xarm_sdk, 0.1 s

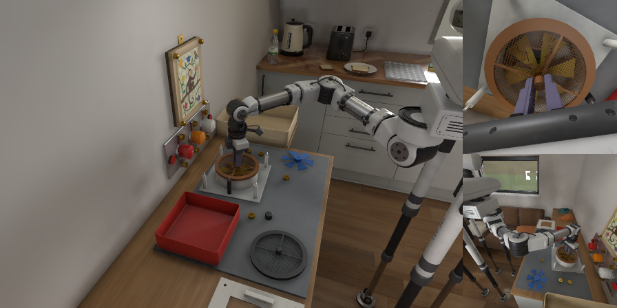R 801 2 94, 0 0 -100, -64 76 0, 16. Base. Camera 487 916 798, 29 -77 -57, -94 -34 0
arm.set_servo_cartesian([801.2, 1.7, 94.0, -179.9, 0.0, -139.9])
arm.set_gripper_position(127)
base.move(0.0, 0.0, 0.0)

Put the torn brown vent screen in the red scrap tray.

arm.set_servo_cartesian([801.2, 1.7, 95.5, -179.8, 0.0, -139.9])
arm.set_gripper_position(3)
base.move(-0.1, -0.1, 0.0)
